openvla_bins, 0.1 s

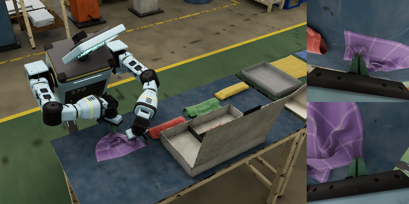R -232 169 1858, 1 79 61, -86 -30 40, 3. L -111 202 1774, -23 44 87, -86 32 -39, 3. Base. Camera 1272, -1 -80 -61

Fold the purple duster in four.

127 126 126 128 128 128 12 128 128 128 128 128 128 0 128 128 128
